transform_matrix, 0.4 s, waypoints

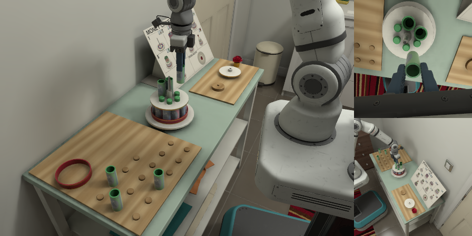R 505 -158 985, 0 1 -100, 7 -100 -1, 26. Base. Camera 238 690 1447, 25 -75 -62, -95 -32 0
matrix: 0.998 0.069 -0.005 0.505 0.069 -0.998 0.007 -0.158 -0.004 -0.008 -1.000 0.985; gripper: 0.026
base: 0.000 0.000 0.000

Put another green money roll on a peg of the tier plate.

matrix: 0.997 0.071 -0.008 0.523 0.071 -0.997 0.003 -0.171 -0.008 -0.003 -1.000 0.987; gripper: 0.024
